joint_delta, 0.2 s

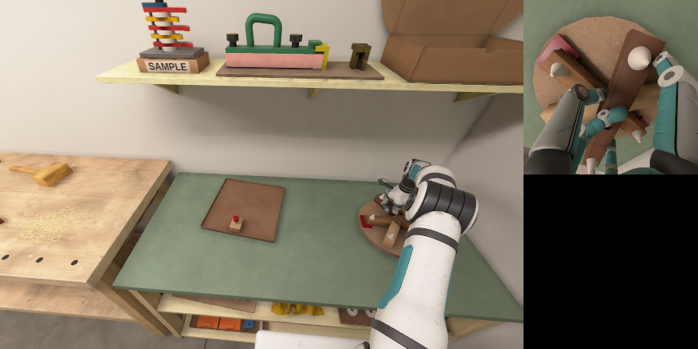R joints 29 59 58 -2 59 72, 685 -355 88, 4 -6 -100, -17 -98 5, 144, tips 0 -21 147, 85 -23 146, 74 101 122, -54 77 144, 14 4 120. Torso joints 781. Base. Camera 28 191 831, 76 6 -65, 8 -100 0

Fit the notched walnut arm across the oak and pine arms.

R498501507493491508486t500515492i495494501m500500501r499493502l500499501 B500500500
